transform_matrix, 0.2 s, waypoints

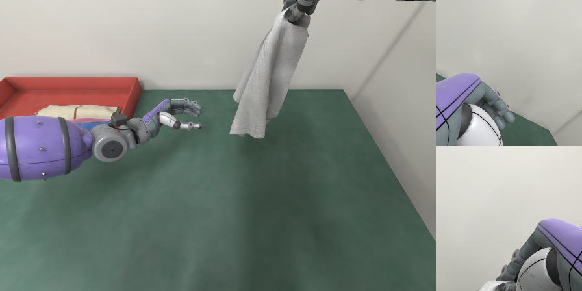R 478 -113 438, 54 -1 -84, 84 0 54, 0, tips 13 38 124, 22 49 125, 6 51 126, -13 47 122. L 506 59 178, 4 -97 -23, -100 -4 0, 46, tips 15 -17 125, 21 -77 125, 4 -77 126, -13 -78 122. Base. Head 0 54. Camera 140 0 550, 59 0 -81, 0 -100 0
right matrix: 0.003 0.841 0.540 0.478 1.000 0.000 -0.006 -0.113 -0.005 0.540 -0.841 0.438; gripper: 0.000; thumb: 0.013 0.038 0.124; index: 0.022 0.049 0.125; middle: 0.006 0.051 0.126; ring: -0.013 0.047 0.122
left matrix: 0.006 -0.999 0.040 0.506 -0.233 -0.040 -0.972 0.059 0.972 -0.003 -0.233 0.178; gripper: 0.046; thumb: 0.015 -0.017 0.125; index: 0.021 -0.077 0.125; middle: 0.004 -0.077 0.126; ring: -0.013 -0.078 0.122
base: 0.000 0.000 0.000
head: 0.001 0.944

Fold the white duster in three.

right matrix: 0.003 0.841 0.541 0.478 1.000 0.000 -0.006 -0.112 -0.005 0.541 -0.841 0.438; thumb: 0.021 0.077 0.103; index: 0.018 0.025 0.113; middle: 0.005 0.038 0.118
left matrix: 0.014 -0.987 0.162 0.495 -0.172 -0.162 -0.972 0.050 0.985 -0.015 -0.172 0.163; index: 0.021 -0.076 0.125; middle: 0.004 -0.076 0.126
head: -0.001 0.944
